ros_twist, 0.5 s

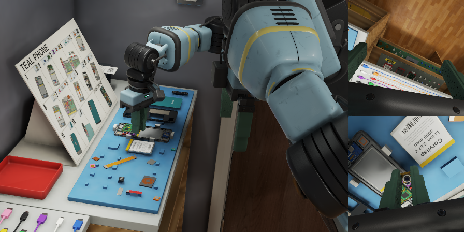R 459 -359 53, 0 -1 -100, 70 71 0, 14. L 330 157 336, 0 0 -100, 0 100 0, 110. Base. Camera 538 923 744, -12 -88 -45, -99 10 7

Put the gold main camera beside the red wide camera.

right_twist: {linear: {x: 0.082, y: -0.059, z: -0.011}, angular: {x: 0.00, y: 0.01, z: 0.90}}
right_gripper: {position: 0.012}
left_twist: {linear: {x: 0.000, y: 0.000, z: 0.000}, angular: {x: 0.00, y: 0.00, z: 0.00}}
left_gripper: {position: 0.110}
cmd_vel: {linear: {x: 0.000, y: 0.000}, angular: {z: 0.000}}
